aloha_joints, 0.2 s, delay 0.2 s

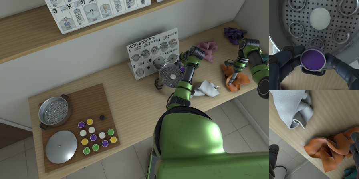R joints -4 58 21 3 -115 4, 696 -173 180, 7 1 -100, 100 0 7, 126, tips 0 -75 146, 12 74 147, -12 74 147. L joints -11 31 70 -25 -79 -131, 677 143 170, -9 -6 -99, 78 61 -11, 34, tips 0 26 145, 12 -24 146, -12 -25 147. Torso joints 733. Base. Camera 13 306 1131, 41 13 -90, 21 -98 -5
[-0.188, 0.537, 1.229, -0.441, -1.372, -2.294, 0.27, 0.000, 0.026, 0.145, 0.012, -0.024, 0.146, -0.012, -0.025, 0.147, -0.070, 1.015, 0.375, 0.050, -2.013, 0.075, 1.00, 0.000, -0.075, 0.146, 0.012, 0.074, 0.147, -0.012, 0.074, 0.147, 0.733, 0.000, 0.000, 0.000]

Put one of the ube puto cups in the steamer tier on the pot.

[-0.185, 0.532, 1.083, -0.454, -1.230, -2.226, 0.15, 0.000, 0.019, 0.143, 0.012, -0.019, 0.145, -0.012, -0.018, 0.145, -0.070, 1.013, 0.379, 0.050, -2.015, 0.075, 1.00, 0.000, -0.075, 0.146, 0.012, 0.074, 0.147, -0.012, 0.074, 0.147, 0.733, 0.000, 0.000, 0.000]
